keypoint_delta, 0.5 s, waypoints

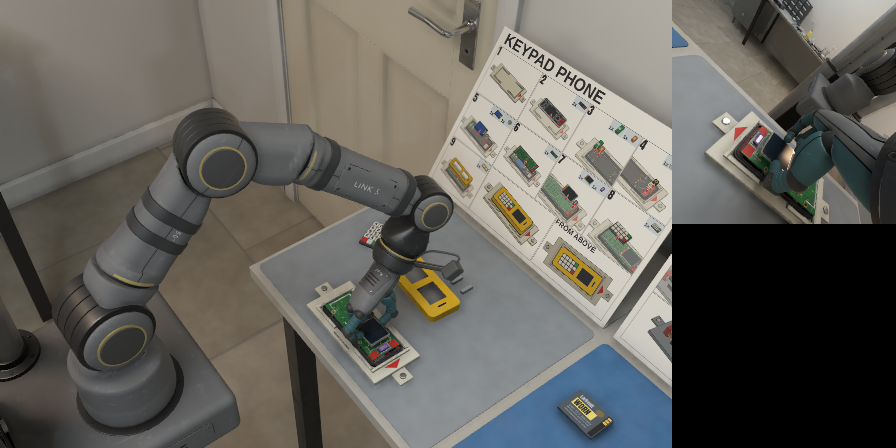R 24 960 721, 2 100 -3, -83 0 -56, 19, tips 14 17 91, 14 60 92, 6 38 53. Base. Camera 1843, -2 71 70, 100 3 0

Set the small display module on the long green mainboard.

R499509502491500488516500505t500505498i501495498m500500500 B500500500
